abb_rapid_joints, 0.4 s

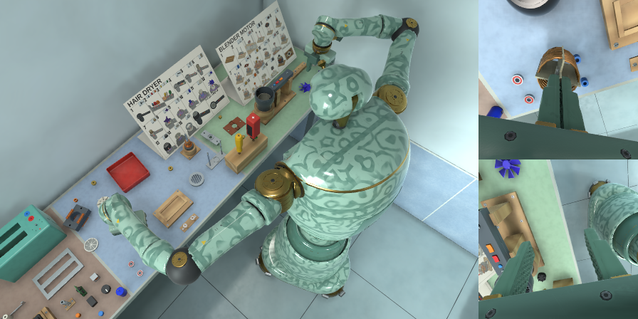R joints 117 65 -95 124 -117 118 -79, 399 -283 1046, 0 -1 -100, -99 -14 0, 58. L joints 87 97 -88 89 121 -97 -2, 345 622 922, 0 0 -100, -41 -91 0, 1. Torso joints 296. Base. Camera -185 541 2029, 41 -29 -86, -63 -78 -4
T_ROB_R: MoveAbsJ [117.3,65.0,-95.2,123.7,-116.7,117.6,-78.6], vmax, fine, tool0;
T_ROB_R: g_MoveTo 57.8;
T_ROB_L: MoveAbsJ [86.9,96.8,-87.6,89.2,121.0,-96.7,-2.4], vmax, fine, tool0;
T_ROB_L: g_MoveTo 0.6;
Set_torso [295.6];
Set_base [0.0,0.0,0.0];

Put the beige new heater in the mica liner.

T_ROB_L: MoveAbsJ [94.9,96.5,-78.5,98.9,132.8,-120.4,15.3], vmax, fine, tool0;
T_ROB_L: g_MoveTo 0.0;
Set_base [-0.2,0.0,0.0];
